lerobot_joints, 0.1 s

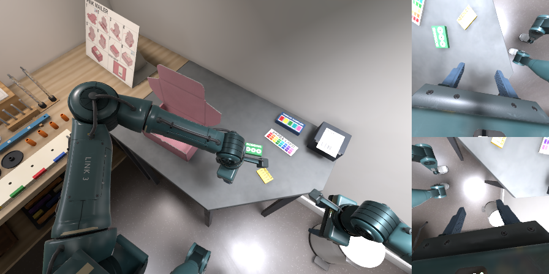R joints 102 42 -114 113 87 -65 -24, 436 -140 963, 13 9 -99, 99 8 14, 70. L joints 107 39 -120 113 88 -60 -13, 441 143 962, 16 -8 -98, -99 -8 -15, 69. Torso joints 439. Base. Camera 192 98 1594, 43 26 -87, 52 -86 0
{"right_j1.pos": 102.3, "right_j2.pos": 41.8, "right_j3.pos": -113.8, "right_j4.pos": 112.9, "right_j5.pos": 87.3, "right_j6.pos": -64.5, "right_j7.pos": -24.0, "right_grip.pos": 64, "left_j1.pos": 107.4, "left_j2.pos": 38.9, "left_j3.pos": -120.1, "left_j4.pos": 113.0, "left_j5.pos": 87.9, "left_j6.pos": -60.4, "left_j7.pos": -12.8, "left_grip.pos": 63, "t1.pos": 438.6, "forward.pos": 0.0, "left.pos": 0.0, "turn_left.pos": 0.0}

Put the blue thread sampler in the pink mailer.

{"right_j1.pos": 102.3, "right_j2.pos": 41.7, "right_j3.pos": -113.8, "right_j4.pos": 112.8, "right_j5.pos": 87.3, "right_j6.pos": -64.6, "right_j7.pos": -24.1, "right_grip.pos": 64, "left_j1.pos": 107.3, "left_j2.pos": 38.9, "left_j3.pos": -120.1, "left_j4.pos": 112.9, "left_j5.pos": 87.9, "left_j6.pos": -60.4, "left_j7.pos": -12.9, "left_grip.pos": 63, "t1.pos": 438.6, "forward.pos": 26.4, "left.pos": -22.9, "turn_left.pos": 0.3}
